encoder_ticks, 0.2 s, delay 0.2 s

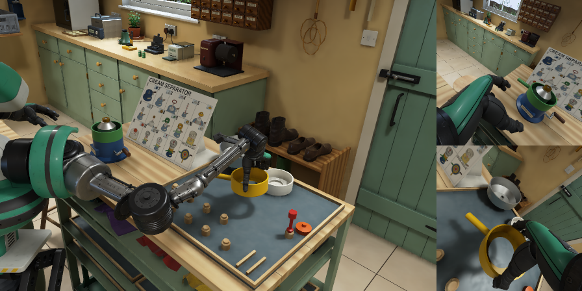R joints 112 130 -79 84 97 -76 -28, 189 -739 124, 0 -1 -100, 94 -33 0, 96, tips 15 -19 119, 21 113 120, 4 110 123, -12 105 121, -28 103 103. L joints 56 39 -38 129 47 -67 91, 494 -13 172, 7 -81 -58, -100 -10 1, 86, tips 15 4 124, 24 -97 125, 6 -97 126, -10 -41 66, -22 -39 60. Torso joints 192. Base. Camera -787 -567 738, 89 -6 -45, -4 -100 5
3326,3528,1151,3005,3152,1185,1727,96,15,-19,119,21,113,120,4,110,123,-12,105,121,-28,103,103,2689,2495,1612,3519,2582,1284,3089,86,15,4,124,24,-97,125,6,-97,126,-10,-41,66,-22,-39,60,192,0,0,2048

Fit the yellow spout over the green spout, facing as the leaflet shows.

3318,3531,1160,3177,3184,1173,1795,96,14,-4,123,20,98,126,4,103,124,-12,101,123,-28,103,103,2689,2495,1613,3519,2582,1284,3088,86,15,5,124,24,-97,125,6,-98,126,-10,-41,66,-21,-39,60,192,0,0,2048
